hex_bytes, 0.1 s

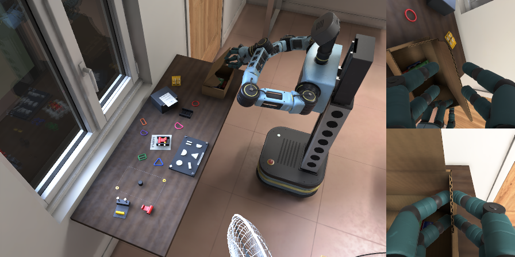R 173 1306 1530, -87 37 32, 34 -1 94, 0, tips 19 -6 130, 19 8 131, -19 9 129, -19 -4 129. L 173 1187 1379, -76 60 25, -44 -75 49, 29, tips 19 23 131, 19 -23 131, -19 -23 131, -19 23 131. Base. Camera 1439, -2 79 61, 100 2 0

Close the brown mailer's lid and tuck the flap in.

800800800800800800FFF80080080080080080080080080080080080076D8228388237DF740BC8800800800800800800800800800800800800800800800
